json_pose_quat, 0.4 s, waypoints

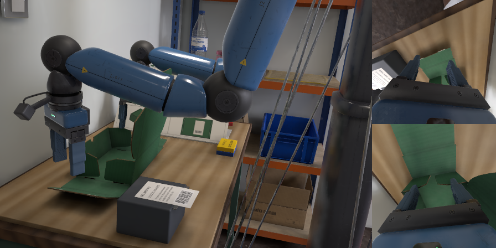R 476 -117 97, 2 11 -99, -100 -2 -2, 80. L 478 262 124, 0 -6 -100, 85 -53 4, 68. Base. Camera 85 901 437, 21 -93 -28, -97 -24 7
{"right": {"position": [0.476, -0.117, 0.097], "rotation": [0.045, -0.715, 0.697, 0.032], "gripper": 0.080}, "left": {"position": [0.478, 0.262, 0.124], "rotation": [0.028, 0.875, 0.483, -0.014], "gripper": 0.068}, "base": [0.000, 0.000, 0.000]}

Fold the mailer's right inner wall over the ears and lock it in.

{"right": {"position": [0.476, -0.117, 0.089], "rotation": [0.037, -0.715, 0.697, 0.038], "gripper": 0.081}, "left": {"position": [0.450, 0.307, 0.073], "rotation": [0.007, 0.933, 0.359, -0.003]}}
